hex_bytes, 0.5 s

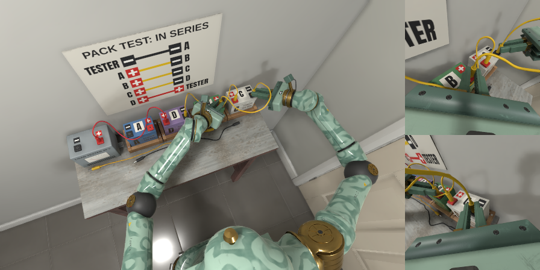R 244 787 533, -79 42 45, 49 -1 87, 11. L 95 789 478, 50 42 76, 83 1 -55, 11. Base. Camera 922, 3 92 40, 100 -4 0

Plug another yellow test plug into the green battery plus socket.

89E7F979D7FD8717F8FFF8958137A380B871804FFF800800800
